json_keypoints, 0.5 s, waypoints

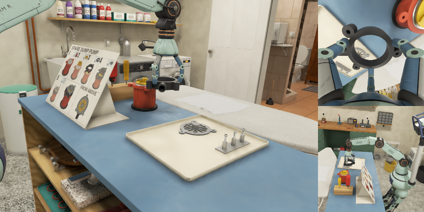R 647 -109 172, 0 0 -100, 97 24 0, 105, tips 0 -63 147, 52 30 147, -50 29 147. Base. Camera -2 -778 358, 65 69 -31, 74 -67 4
{"arm": {"points": [647.9, -109.2, 292.4, 586.7, -124.2, 172.6, 708.3, -94.5, 172.2], "thumb": [0.0, -63.1, 146.8], "index": [52.4, 30.2, 147.0], "middle": [-50.3, 29.3, 146.9]}, "base": [0.0, 0.0, 0.000]}

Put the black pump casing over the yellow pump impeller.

{"arm": {"points": [685.9, 15.1, 317.8, 632.5, 25.9, 197.6, 740.4, 5.0, 198.0], "thumb": [0.0, -55.1, 147.8], "index": [41.3, 23.2, 147.0], "middle": [-39.3, 23.3, 146.9]}, "base": [-0.1, -0.1, 0.000]}
